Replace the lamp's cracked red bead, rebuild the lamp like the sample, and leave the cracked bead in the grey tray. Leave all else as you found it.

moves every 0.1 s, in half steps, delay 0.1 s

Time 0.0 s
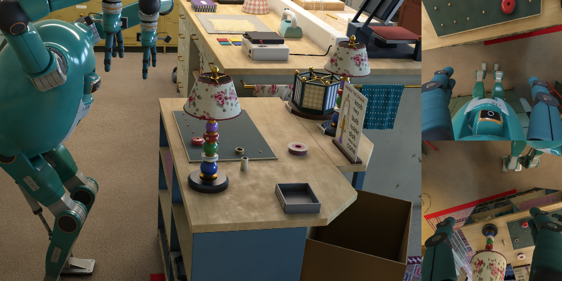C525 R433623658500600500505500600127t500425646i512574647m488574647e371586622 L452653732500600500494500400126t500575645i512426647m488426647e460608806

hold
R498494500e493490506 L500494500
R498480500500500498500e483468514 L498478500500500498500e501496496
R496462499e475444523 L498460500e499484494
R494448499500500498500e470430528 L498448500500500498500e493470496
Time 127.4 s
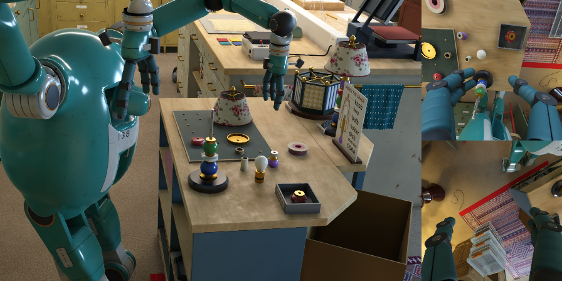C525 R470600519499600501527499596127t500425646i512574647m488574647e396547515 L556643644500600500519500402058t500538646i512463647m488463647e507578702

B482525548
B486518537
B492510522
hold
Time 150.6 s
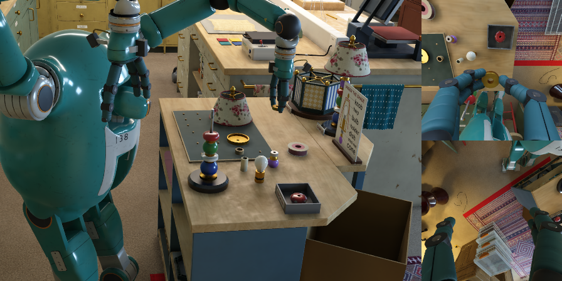C525 R464599509500600500535500594127t500425646i512574647m488574647e389547511 L560642628500600500511500401023t500520645i512482646m488479646e514575687

hold
hold
hold
B499502504
B495508515
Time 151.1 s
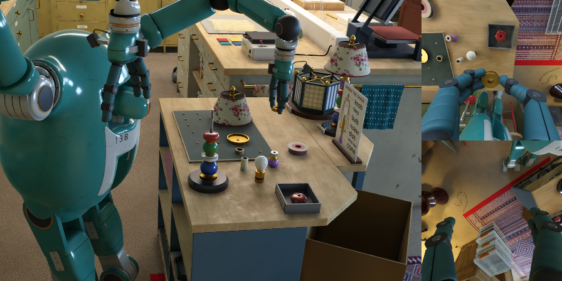C525 R464600509500600500535500594127t500425646i512574647m488574647e389547511 L560643628500600500512500401023t500520645i512482646m488479646e514575687

B489517529
B484524542
B481528550
B481528551
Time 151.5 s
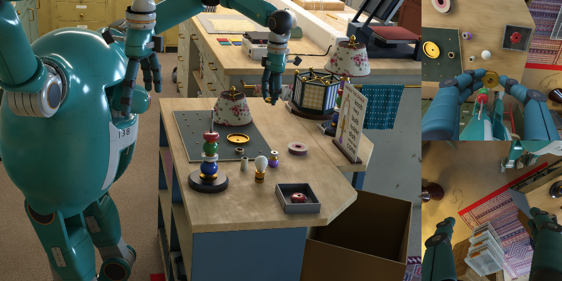C525 R471600523499600500525500597127t500425646i512574647m488574647e395547516 L555643650500600500521500402023t500520645i512482646m488479646e506575701

B483525546
B487519536
B493512522
hold
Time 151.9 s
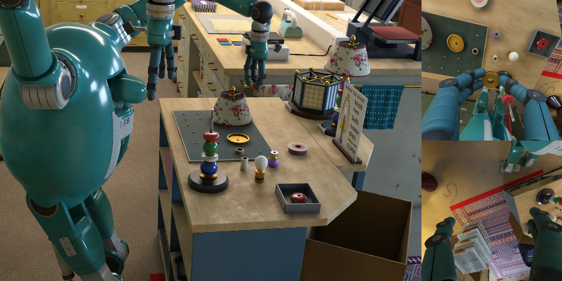C525 R478599543499600500513500599127t500425646i512574647m488574647e405547526 L545643680500600500533500406023t500520645i512482646m488479646e489575725

hold
hold
hold
hold
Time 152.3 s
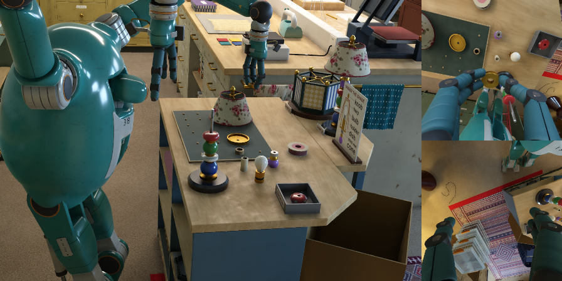C525 R479600542499600500513500599127t500425646i512574647m488574647e406547527 L546643679500600500534500406023t500520645i512482646m488479646e488575727

hold
hold
hold
hold
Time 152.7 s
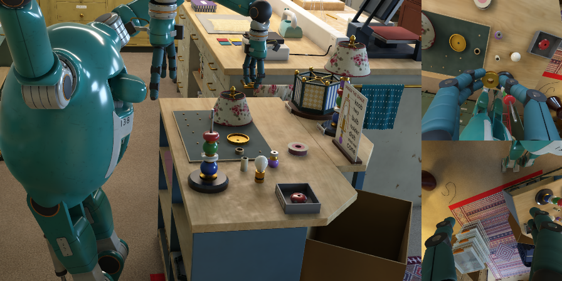C525 R479600543500600500512500599127t500425646i512574647m488574647e406547527 L546643680500600500534500406023t500520645i512482646m488479646e488575727

hold
L495488496500524500500
L488478488500552500500
L471486471500574500500
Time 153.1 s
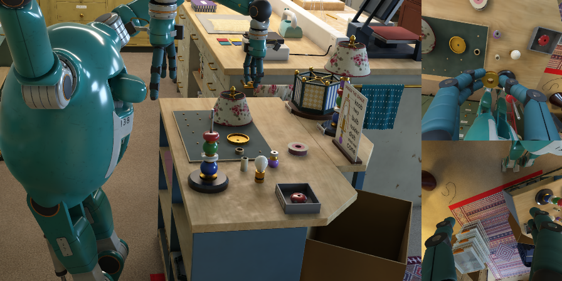C525 R479600543499600500512500599127t500425646i512574647m488574647e406547527 L545641679500600500522500402023t500520645i512482646m488479646e488575727

L456502458500588500500
L448510450500594500500e500500500
L445512446500596500500e502498495
L444512446499598502500e506500492
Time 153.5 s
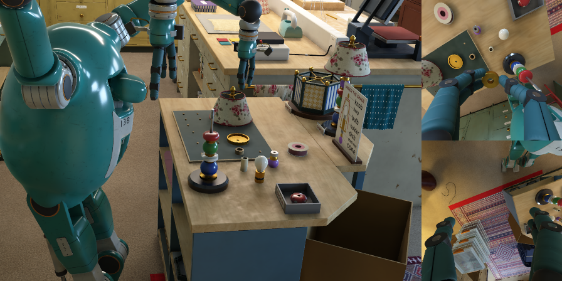C525 R479600543499600500512500599127t500425646i512574647m488574647e406547527 L535642670500600500458500409023t500520645i512482646m488479646e487575728

L445512446499598502500e509504491
L445512446500596500500i500505499e510504487
L445512446500596500500e514508484
L445514448499596502500e515508481
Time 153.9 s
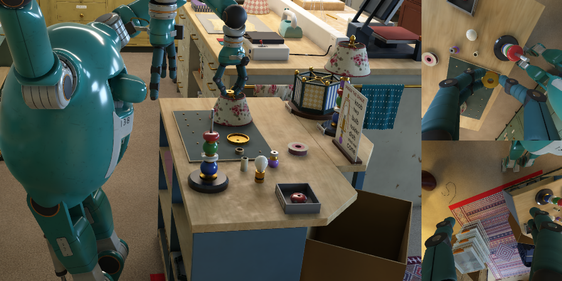C525 R479599543500600500512500599127t500425646i512574647m488574647e406547527 L523644658501600500408501461023t500520645i512482647m488479646e489575726

L450514451499594502500e516508479
L464518464500580500500e515510482
L481524480500562500500e513514491
L492518494499534502500
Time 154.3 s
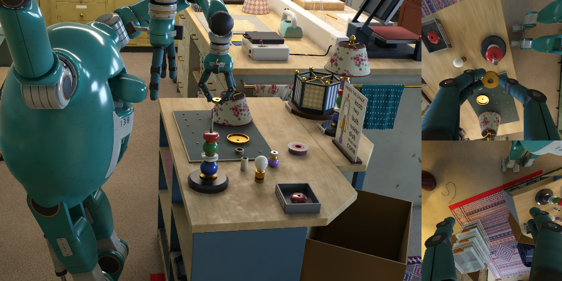C525 R479600543500600500512500599127t500425646i512574647m488574647e406547527 L514648649500600500403500524023t500520645i512482647m488479646e492577721

L498506499
hold
L500498500500500500500
L500500500
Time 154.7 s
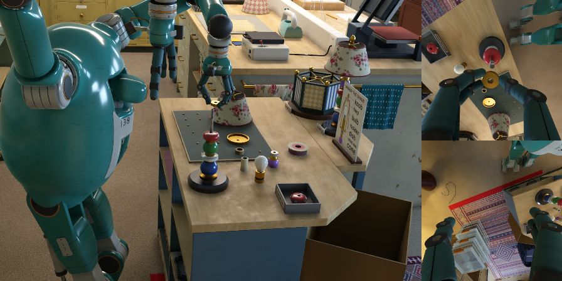C525 R479599543500600500512500599127t500425646i512574647m488574647e406547527 L513649649500600500406500533023t500520645i512482647m488479646e494579721

hold
hold
L495502491
L493504481
L490506478
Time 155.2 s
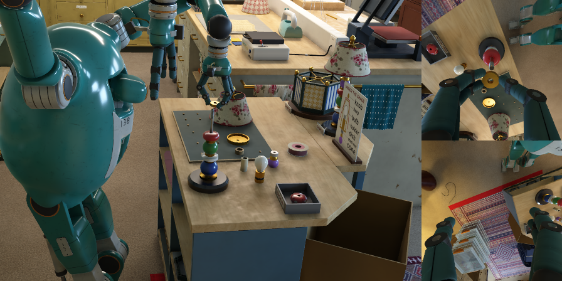C525 R479599543500600500512500599127t500425646i512574647m488574647e406547527 L512650648500600500406500533023t500520645i512482647m488479646e494579720

L492506479
L494504489
L497500497
hold
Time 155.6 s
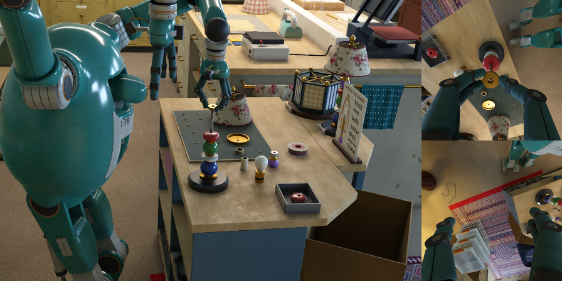C525 R479600543499600500512500599127t500425646i512574647m488574647e406547527 L511651644500600500406500533023t500520645i512482647m488479646e495579717

hold
L500500500
L500504500
L500508500
L500510500
L500510500
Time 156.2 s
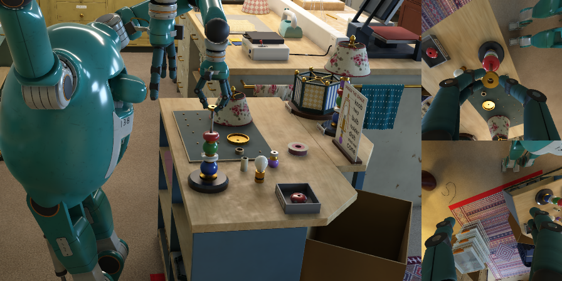C525 R479600543500600500512500599127t500425646i512574647m488574647e406547527 L511652644500600500406500533023t500520645i512482647m488479646e496579717

L500510500
L500510500
hold
hold
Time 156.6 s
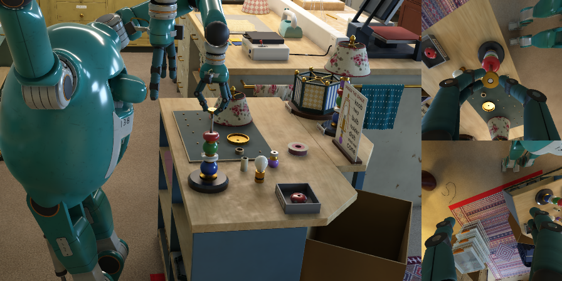C525 R479600543500600500512500599127t500425646i512574647m488574647e406547527 L511654644500600500406500533023t500520645i512482647m488479646e496581717

hold
L500512500
L500528500
L500548500
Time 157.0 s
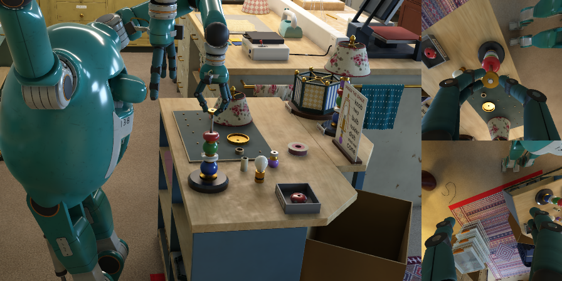C525 R479599543500600500512500599127t500425646i512574647m488574647e406547527 L511655644500600500406500533023t500520645i512482647m488479646e496581717

L500560500e510522492
L500560500
L500548500
L500534500
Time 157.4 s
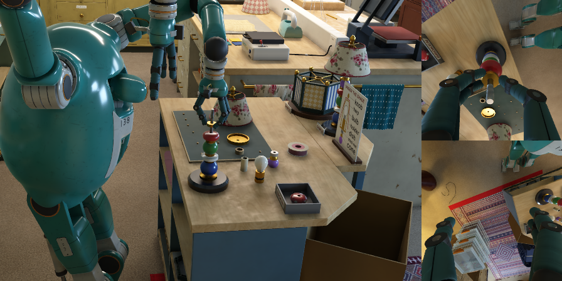C525 R479599543500600500512500599127t500425646i512574647m488574647e406547527 L511666644500600500406500534023t500520645i512482647m488479646e499586715

L500518500
L500508500
hold
hold
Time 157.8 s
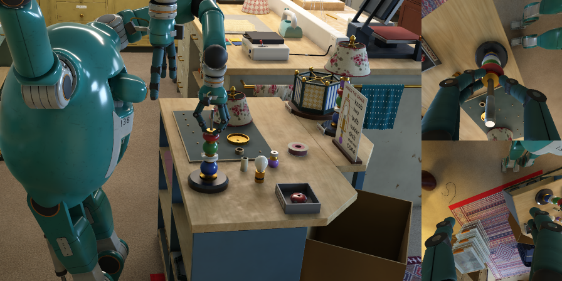C525 R479599543500600500512500599127t500425646i512574647m488574647e406547527 L511671644500600500406500533023t500520645i512482646m488479646e500588715

Li500504499m500509497
L500500500500500500500
hold
hold
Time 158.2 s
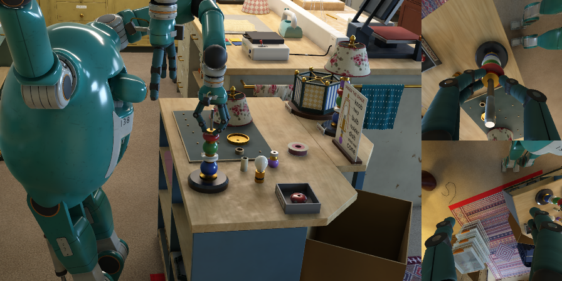C525 R479600543499600500512500599127t500425646i512574647m488574647e406547527 L511671644500600499406500533023t500520645i512482646m488479646e500588715

hold
Lt500493498i500504499m500507498
Lt500497499i500502499m500503499
Lt500501500i500499500m500499500
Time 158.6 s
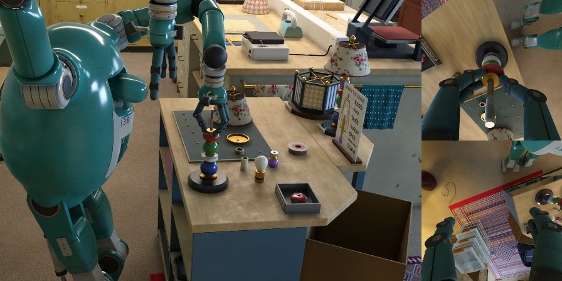C525 R479600543500600500512500599127t500425646i512574647m488574647e406547527 L511671644500600499406500533024t500521645i512482646m488479646e500588715

Lt500502500i500498500m500498500
Lt500503500i500497500m500497500
Lt500503500i500497500m500497500
Li500497500
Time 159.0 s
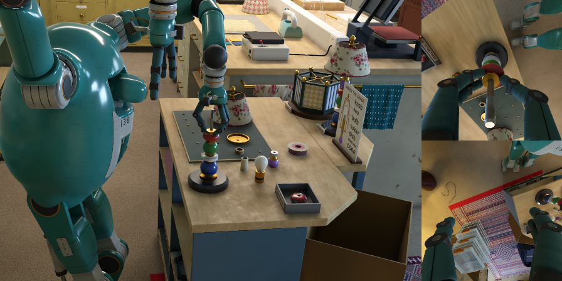C525 R479599543500600500512500599127t500425646i512574647m488574647e406547527 L511671644500600500406500533031t500525645i512479646m488475646e500588715

Li500496500m500499500
Lt500502500i500496500m500499500
L500488500500494500500t500507500i500491500m500494500
L499472502500486500500t500507500
L499446502500474500500
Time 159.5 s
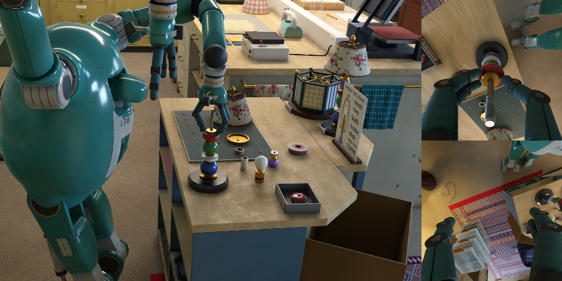C525 R479600543499600500512500599127t500425646i512574647m488574647e406547527 L511670644500600499405500532037t500527646i512474647m488473646e500588715

L500426500500466500500
L501416498500462500500
L500418500500460500500e479454502
L510438507500464500500e480464504
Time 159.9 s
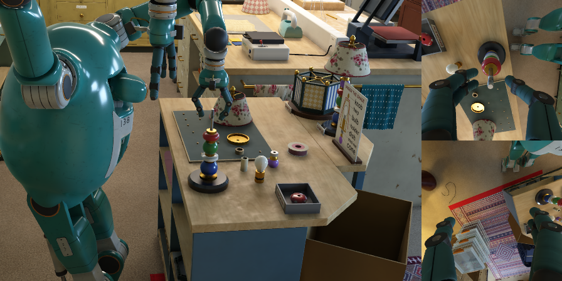C525 R479599543500600500512500599127t500425646i512574647m488574647e406547527 L511656644500600499400500509047t500532646i512468647m488469646e496581716

Re501504494 L527462517502468501500
L555490534502460501500
L579518549499450502500
L592538558498444499500
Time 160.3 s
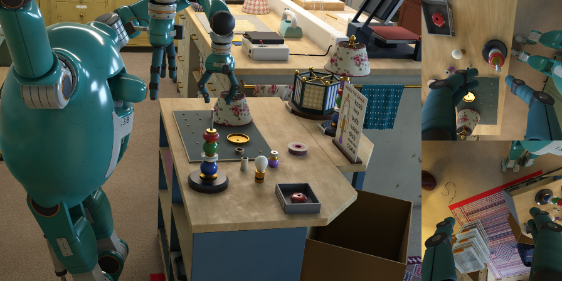C525 R479600543499600500512500599127t500425646i512574647m488574647e406548526 L517647648500600500402500481047t500532646i512468647m488469646e494577718

L593560560501440498500e509530509
L589576556501438498500e516538499
L582584551501440498500e519544493
L579590549501440498500e521548488
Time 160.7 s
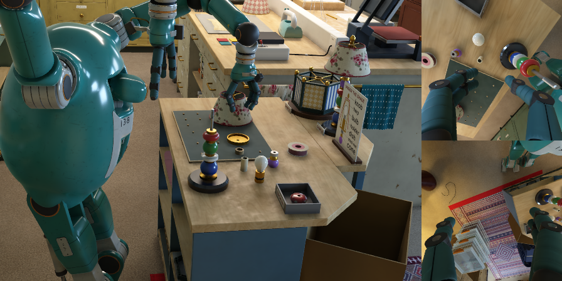C525 R479600543500600500512500599127t500425646i512574647m488574647e406548526 L537658660500600500420500440047t500532646i512468647m488469646e496584721

L580592550501440498500e523554484
L579592549500440500500e525560479
L580590547499440497500
L576586546501444498500
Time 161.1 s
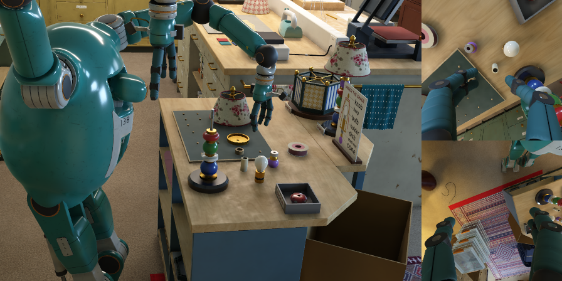C525 R479600543500600500512500599127t500425646i512574647m488574647e406547526 L554678671499600500455500411047t500532646i512468647m488469646e501596717

L570580543501448498500
L550566530501458498500
L528550515499470497500
L512528503499484497500
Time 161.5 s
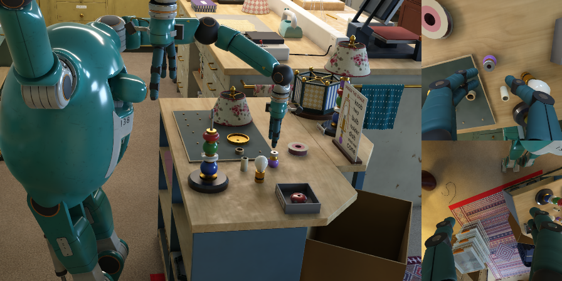C525 R479600543500600500512500599127t500425646i512574647m488574647e406548526 L569695680499600500492500400047t500532646i512468647m488469646e505611709

hold
hold
hold
hold
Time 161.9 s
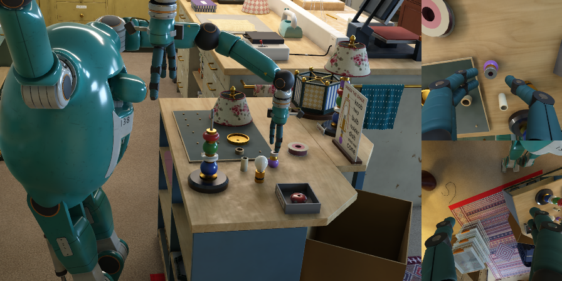C525 R479599543500600500512500599127t500425646i512574647m488574647e406547526 L570699680500600500499500400047t500532646i512468647m488469646e505614707

L499518502
L498536504
L497554501
L500560500
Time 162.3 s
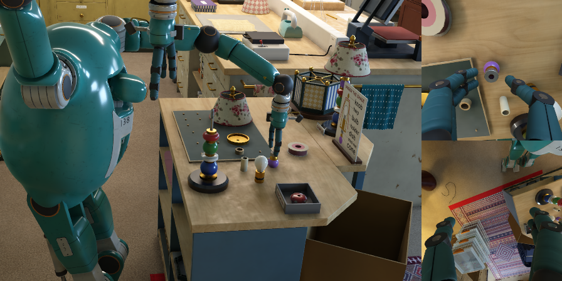C525 R479600543500600500512500599127t500425646i512574647m488574647e406547526 L570706681500600500499500400047t500532646i512468647m488469646e505618706

L500558500502500501500
L500544500t500496500i500504500m500504500
L500524500t500495500i500505500m500505500
Lt500495500i500505500
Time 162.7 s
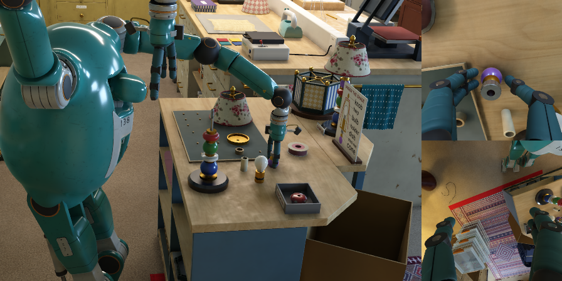C525 R479600543500600500512500599127t500425646i512574647m488574647e406547526 L570715681500600500499500400044t500531646i512470647m488470646e506625702

Lt500495500i500505500m500505500
Lt500495500i500505500m500504500
Lt500499500i500505500m500504500
Lt500501500i500505500m500499500
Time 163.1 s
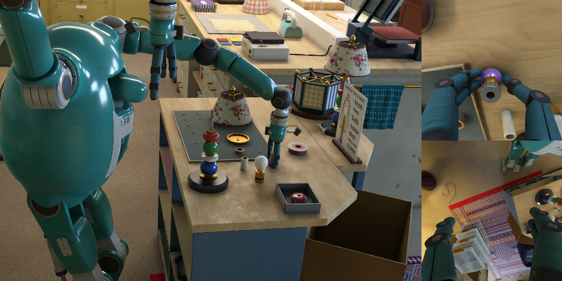C525 R479600543500600500512500599127t500425646i512574647m488574647e406547526 L570715681500600500499500400034t500526646i512476647m488475647e505626702

Lt500495498i500502499m500502499
Lt500488496i500505498m500506498
Lt500487496i500507498m500508498
hold
Li500508498m500508498
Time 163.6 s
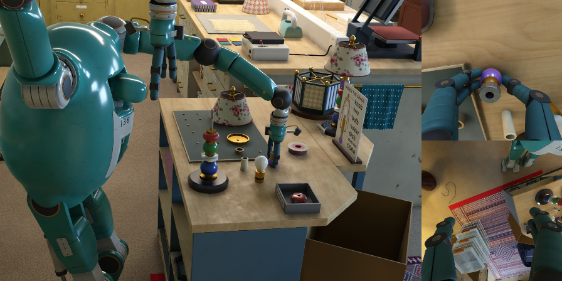C525 R479600543500600500512500599127t500425646i512574647m488574647e406547526 L570715681500600500499500400031t500524645i512476646m488476646e505626702

L500500500m500509498
Lt500489497
Li500509498
L500498500t500488497m500509498
L500488500500494500500i500509497
L500476500500488500500m500510497
L499458497500480500500t500488496i500510497
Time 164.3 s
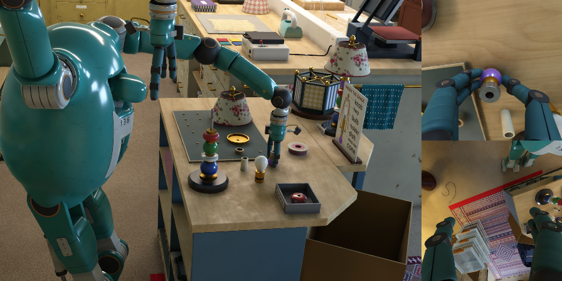C525 R479600543500600500512500599127t500425646i512574647m488574647e406547526 L570713681500600501503501400031t500524645i512477646m488476646e506624703

L494446495500472500500t500487496
L485440489498466499500t500486495i500511497m500511497
L475438482500462500500
L461430471500456500500e493424525
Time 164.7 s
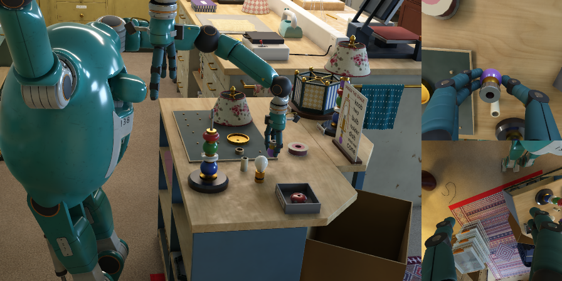C525 R479600543500600500512500599127t500425646i512574647m488574647e406547526 L568702679500600500524500403031t500524645i512477646m488476646e505616707

L446424460500450500500t500486495e488414525
L439420456500446500500e484418521
L437422456499444502500e482426516
L439418456499444502500e481426509
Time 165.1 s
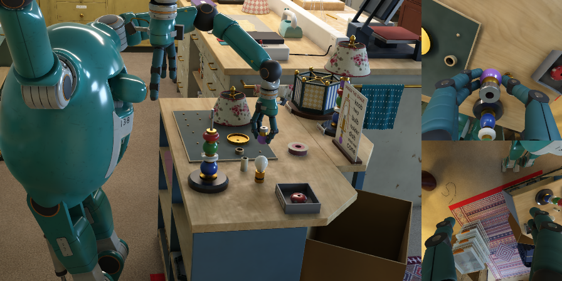C525 R479599543500600500512500599127t500425646i512574647m488574647e406547526 L555684670501600500562500421031t500524645i512477646m488476646e502594714

L437422456499444502500
L439420455500444500500
L439420455500442500500
L438420454499442502500
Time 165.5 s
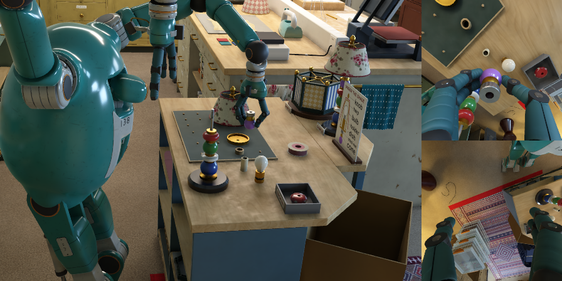C525 R479600543499600500512500599127t500425646i512574647m488574647e406548526 L543669661501600501586500449031t500524645i512477646m488476646e498583714

L438420454499444502500
L436424453499444502500e472438485
L432432451500444500500
L429446448500446500500
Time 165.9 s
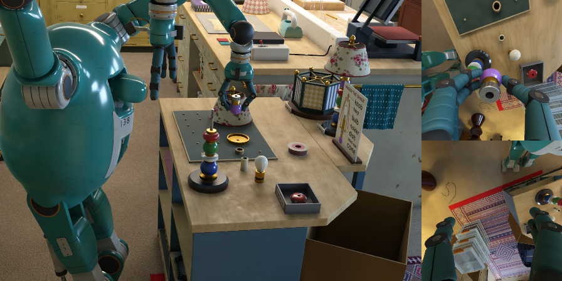C525 R479600543499600500512500599127t500425646i512574647m488574647e406548526 L528652652500600500599500489031t500524645i512477646m488476646e492570712

L430464451499450502500
L444480459499460502500
L459492470500470500500
L477506483500478500500
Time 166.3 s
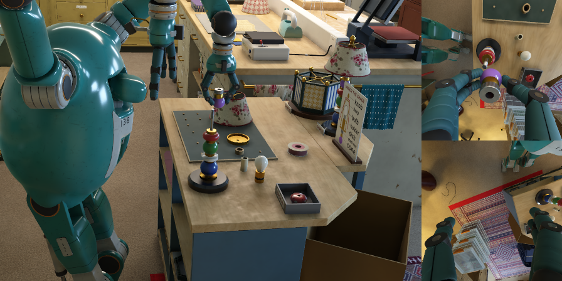C525 R479600543499600500512500599127t500425646i512574647m488574647e406548526 L515645642500600501598500522030t500524645i512477646m488476646e488560707

L490514493499484502500
L496512498499492502500
hold
hold
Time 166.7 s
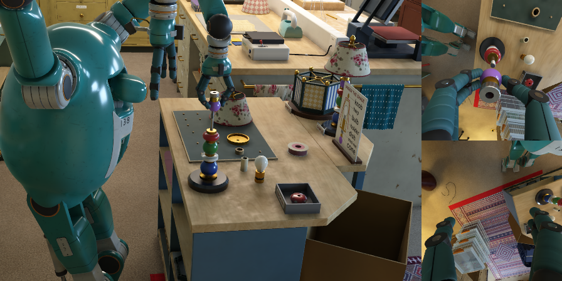C525 R479600543499600500512500599127t500425646i512574647m488574647e406548526 L512648640500600500595500531030t500524645i512477646m488476646e488559705

hold
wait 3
L500500509
L498502519499498502500
L496502523
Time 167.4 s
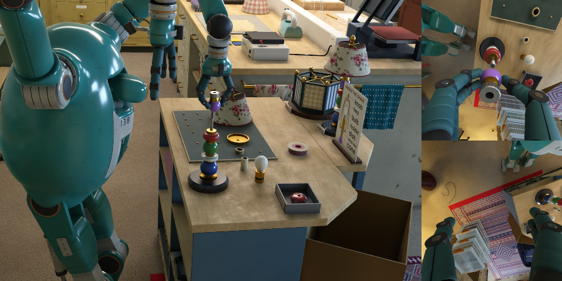C525 R479600543500600500512500599127t500425646i512574647m488574647e406548526 L512648642500600500595500531030t500524645i512477646m488476646e487560707

L497502521
L499502513
hold
hold
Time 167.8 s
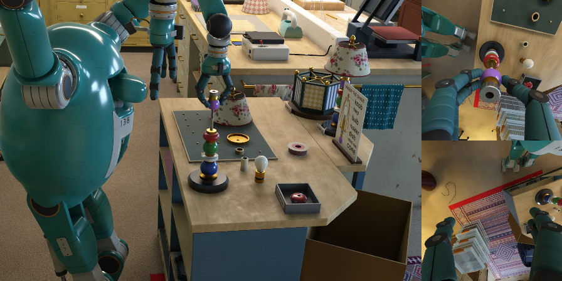C525 R479599543500600500512500599127t500425646i512574647m488574647e406548526 L512648645499600500595501532030t500524645i512477646m488476646e487560709

hold
L500502500
L498506499
L498508499
L500510500
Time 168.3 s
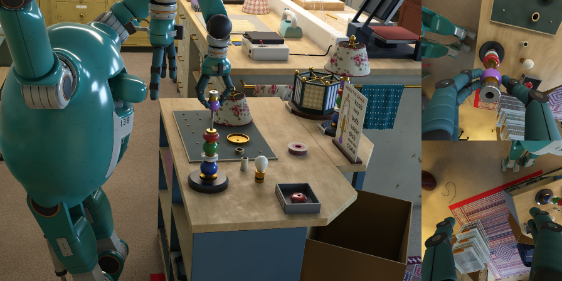C525 R479600543500600500512500599127t500425646i512574647m488574647e406548526 L512649645499600500595501532030t500524645i512477646m488476646e487560709

L500510500
L500510500
L500508500
L500510500e500498496
